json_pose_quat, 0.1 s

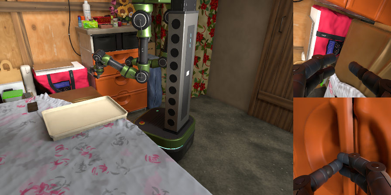R 607 -196 530, 78 -32 -54, 50 -20 84, 0, tips 0 -8 144, 12 1 145, -12 1 144. L 517 288 691, 82 -26 -51, -53 0 -85, 20, tips 0 19 146, 12 -18 146, -12 -18 146. Base. Camera -701 1388 1192, 49 -77 -41, -84 -54 0
{"right": {"position": [0.607, -0.196, 0.530], "rotation": [0.399, 0.727, 0.490, 0.269], "gripper": 0.000, "thumb": [0.000, -0.008, 0.144], "index": [0.012, 0.001, 0.145], "middle": [-0.012, 0.001, 0.144]}, "left": {"position": [0.517, 0.288, 0.691], "rotation": [0.260, -0.569, 0.657, -0.420], "gripper": 0.020, "thumb": [0.000, 0.019, 0.146], "index": [0.012, -0.018, 0.146], "middle": [-0.012, -0.018, 0.146]}, "base": [0.000, 0.000, 0.000]}

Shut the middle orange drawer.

{"right": {"position": [0.595, -0.190, 0.531], "rotation": [0.400, 0.726, 0.490, 0.269], "gripper": 0.012, "thumb": [0.000, -0.024, 0.146], "index": [0.012, 0.018, 0.148], "middle": [-0.012, 0.019, 0.148]}, "left": {"position": [0.518, 0.289, 0.690], "gripper": 0.044, "thumb": [0.000, 0.035, 0.146], "index": [0.012, -0.034, 0.146], "middle": [-0.012, -0.035, 0.146]}}
